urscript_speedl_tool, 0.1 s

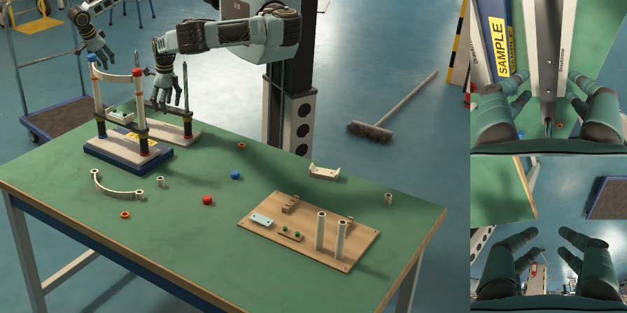R -510 879 2133, 28 92 27, -70 1 71, 29, tips 18 -23 131, 19 23 131, -19 23 131, -19 -22 131. L -243 927 1850, -1 100 -1, 47 1 88, 57, tips 19 37 131, 19 -36 131, -19 -36 131, -19 36 130. Base. Camera 1787, 0 52 85, 100 0 0

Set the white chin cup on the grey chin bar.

speedl(in_tool([0.000, 0.000, 0.000, 0.00, 0.00, 0.00]), a=5) # right
rq_move(187) # right
set_thumb([0.000, 0.000, 0.000]) # right
set_index([0.000, 0.000, 0.000]) # right
set_middle([0.000, 0.000, 0.000]) # right
set_ring([0.000, 0.000, 0.000]) # right
speedl(in_tool([-0.034, -0.029, -0.242, 0.01, 0.01, -0.61]), a=5) # left
rq_move(122) # left
set_thumb([0.000, 0.000, 0.000]) # left
set_index([0.000, 0.000, 0.000]) # left
set_middle([0.000, 0.000, 0.000]) # left
set_ring([0.000, 0.000, 0.000]) # left
set_base([0.000, 0.000, 0.00])
